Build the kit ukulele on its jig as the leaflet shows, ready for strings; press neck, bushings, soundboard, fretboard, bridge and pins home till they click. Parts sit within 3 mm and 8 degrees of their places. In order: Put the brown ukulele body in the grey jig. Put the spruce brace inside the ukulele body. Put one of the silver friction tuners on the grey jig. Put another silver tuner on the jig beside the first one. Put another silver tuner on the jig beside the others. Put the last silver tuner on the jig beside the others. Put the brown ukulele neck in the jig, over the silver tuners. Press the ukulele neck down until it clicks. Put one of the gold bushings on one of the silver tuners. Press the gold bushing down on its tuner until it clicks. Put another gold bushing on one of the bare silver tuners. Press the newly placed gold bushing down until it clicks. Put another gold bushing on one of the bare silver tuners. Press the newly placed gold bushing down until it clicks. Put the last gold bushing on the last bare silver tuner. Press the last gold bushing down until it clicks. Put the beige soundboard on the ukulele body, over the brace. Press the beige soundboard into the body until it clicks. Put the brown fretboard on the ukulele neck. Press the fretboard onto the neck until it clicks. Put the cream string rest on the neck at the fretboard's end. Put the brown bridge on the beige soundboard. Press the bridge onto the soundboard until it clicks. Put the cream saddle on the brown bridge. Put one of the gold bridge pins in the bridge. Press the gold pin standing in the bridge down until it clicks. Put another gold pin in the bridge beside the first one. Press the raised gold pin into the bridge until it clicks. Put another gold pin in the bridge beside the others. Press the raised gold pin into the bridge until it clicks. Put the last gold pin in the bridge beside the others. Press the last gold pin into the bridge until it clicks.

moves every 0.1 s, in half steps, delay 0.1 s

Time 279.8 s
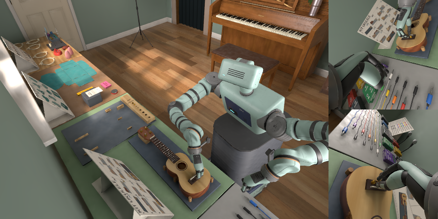C541 R526723389494600497513498401002t513532605i520546605m506548606e505699481 L569699356500600500598500519000t518463568i515459605m505463562e664646374

Ri499498499
Rm499495498
Rm499495497
Rt500505499i500498500m500497499
R502496504t500501500i500499500m501500500
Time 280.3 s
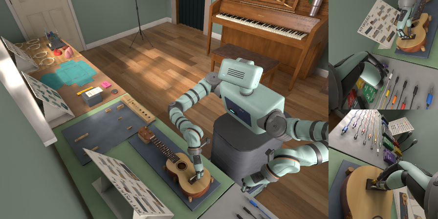C541 R526724389494600497513498401002t513532605i520546605m505548606e505700481 L569699356500600500598500519000t518463568i515459605m505463562e664646374

Rt500499500i500501500m501501500
Rt500498500i500502500m500502500
R500488500t500498500i500503500m500502500
R500472498t500497500i500503500m500503500
R501466492500500496500t500492499i500508500m500507499
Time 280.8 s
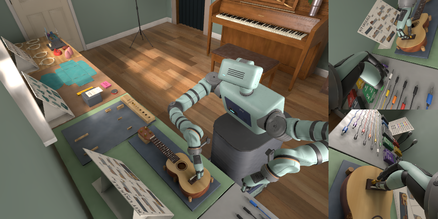C541 R526723389494600497513498401007t513530606i520548606m506550606e505699481 L569699356500600500598500519000t518463568i515459605m505463562e664646374

R502478480505502491500t500493499i500506500m500504499
R503492478505502489500t500496499
R499498490m499500500
R500498500
hold
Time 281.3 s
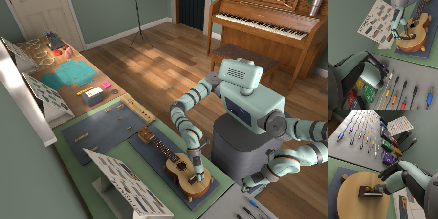C541 R526719384500600500512500401019t513524605i520555605m506555605e507695477 L569699356500600500598500519000t518463568i515459605m505463562e664646374

hold
R500506502
R500516502
R500518502
R500514502
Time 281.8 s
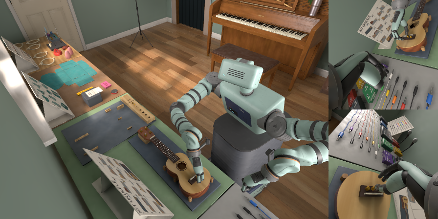C541 R526721384500600500512500401018t513524604i520555605m505555605e507697477 L569699356500600500598500519000t518463568i515459605m505463562e664646374

R500516504
R500518502
R500518500
Rt500498501
R500510502
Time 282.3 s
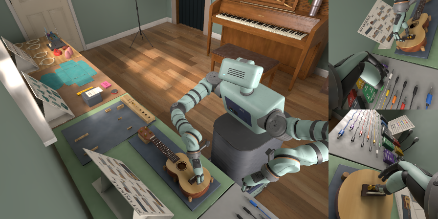C541 R526724384500600500512500401018t513525604i520555605m505555605e508698477 L570699356500600500598500519000t518463568i515459605m505463562e664646374

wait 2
R498490504
R495474511
R481468538498504500500
R466476568500508500500
R455486587500510500500t500501500
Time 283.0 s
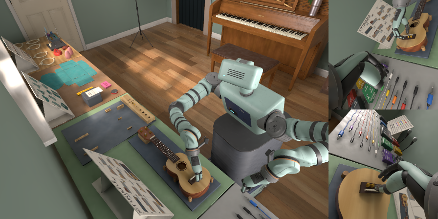C541 R523720388500600500511500401019t513523605i520555605m505555605e505697480 L569699355500600500598499519000t518463568i515459605m505463562e664646374

R448494592500510500500
R446496592500510500500
R448498592502510498500
R448498592502510498500
R448496594502512500500
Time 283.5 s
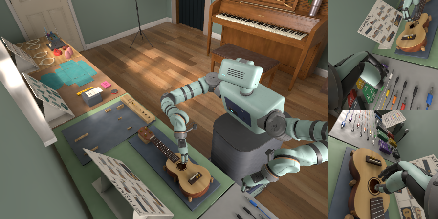C541 R510719412500600499501499400018t513524605i520555605m505555605e493698504 L569699356500600500598500519000t518463568i515459605m505463562e664646374

R446496594502512500500e487506589
R446498594502510498500
R446498594502510498500
R448496594502510500500
R448496594502510500500
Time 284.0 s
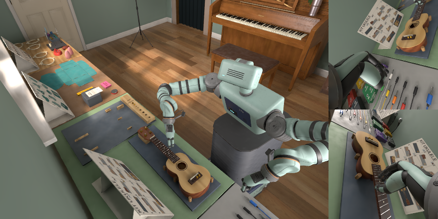C541 R495719437500600499491499400018t513524605i520555605m505555605e490698530 L569699356500600500598500519000t518463568i515459605m505463562e664646375

R446498592500510500500
R446498592500512500500
R448498592502512498500
R448498592502510498500
R448498592502510500500e534486569
